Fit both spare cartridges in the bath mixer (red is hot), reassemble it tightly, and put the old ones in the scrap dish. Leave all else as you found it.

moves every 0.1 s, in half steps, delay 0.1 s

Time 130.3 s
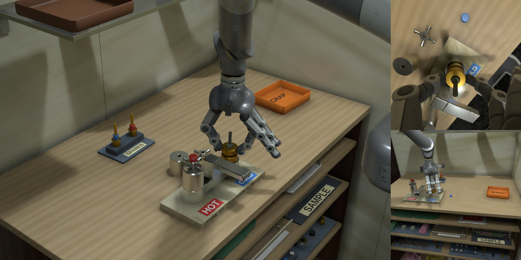C530 R525687554500600500598500480034t500470675i530615665m500527678r470618662e529547486

R500498500500454500500t500515496i500497502m500476492r500492506
R500498500500416500500t500514496i500499501m500478492r500492505
R500498500500398500500t500513497m500478493r500492505
R500498500500396500500t500512497i500498501m500480494r500492505
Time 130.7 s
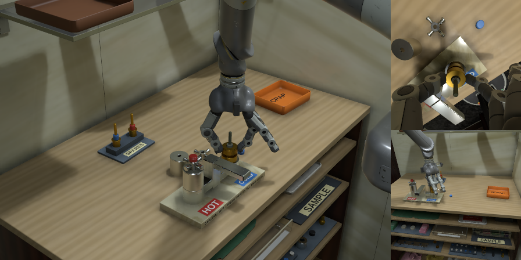C530 R525687555500600500597500523034t500470675i530609669m500527678r470608669e531544489

R500498500500396500500r500492505
R500500500500396500500t500511497m500482494r500492504
R500500500500396500500t500509498i500496502m500483495r500495502
R500498500498396500500t500508498i500495503m500485496r500497501
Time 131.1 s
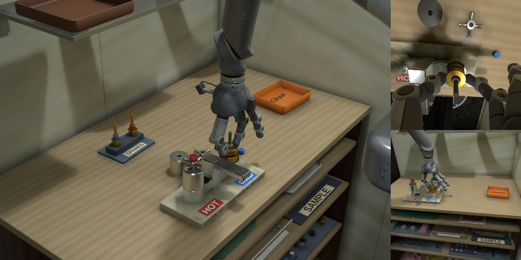C530 R525687555500600501551499586035t500470675i530607671m500528678r470599675e538538497

R500498500498396500500i500495503m500486496r500497501
R500500498500396500500t500507498i500496502r500497501
R500500498500398500500m500487496
R500500500498398500500m500488496
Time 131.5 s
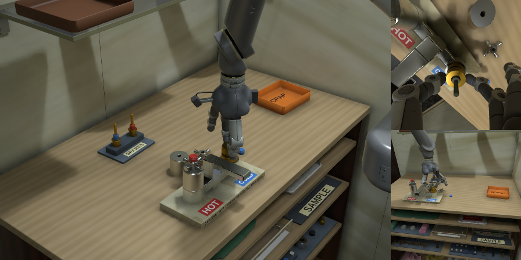C530 R525687555500600501474499597035t500469676i530601674m500528678r470595676e546534505

R500500500498396500500i500498501
R500500500500396500500i500497501
R500500498500398500500t500508498m500486496
R500500498500398500500t500509497i500498501m500484495
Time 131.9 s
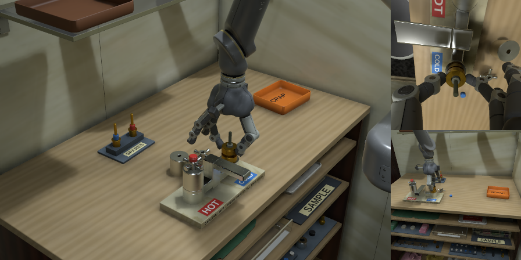C530 R525687555500600500413500549035t500469676i530598675m500528678r470595676e553533513

R500500500500398500500i500497501
R502498500500404500500t500512497i500499500m500480494r500501500
R500496500500440500500t500519494i500501499m500470488r500503499
R500494500t500523492i500501499m500464485r500501500
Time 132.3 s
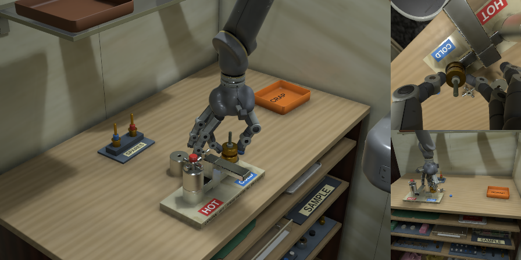C530 R525687555500600500402500478035t500470675i530595676m500528678r470595676e560532519

R500492500m500465485
R500492500t500521492i500499501m500467486r500498501
R502496500t500520493i500499501m500468487
Rm500469488
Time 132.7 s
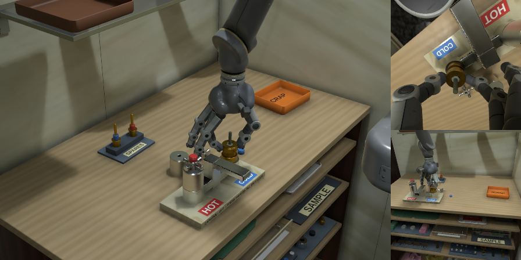C530 R525685555500600500403500475034t500470675i530596675m500527678r470596676e562531519

R500500500t500519494m500470488
Ri500499500
R500496500
R500482500
R500462500e505474481
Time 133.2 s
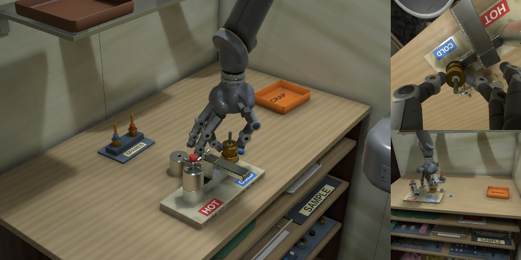C530 R525685555500600500403500476034t500470675i530594676m500527678r470595676e562531519

R500436500
R498420498
R485428496
R469450494500502498500
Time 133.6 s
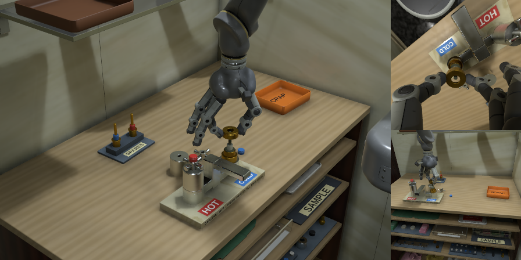C530 R524670554499600500403499476034t500470675i530594676m500527678r470595676e566520512

R442492490500504498500
R421530487500506500500
R415556484498506500500
R417566486500506500500
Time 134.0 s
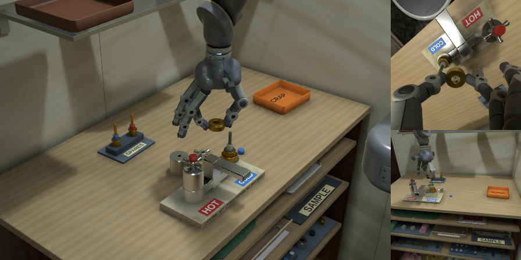C530 R511671552500600500402500479034t500470675i530594676m500527678r470595676e556527511

R423572485500506500500
R425576484500506502500
R430578488500506502500
R434576489502506502500
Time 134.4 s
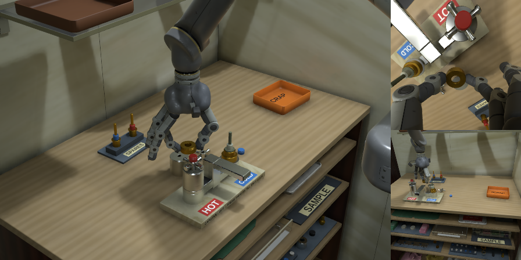C530 R496685549501600499401501483034t500470675i530594676m500527678r470595676e546540511

R444570490502506502500
R454562490500504502500
R465550495500504502500
R475540497
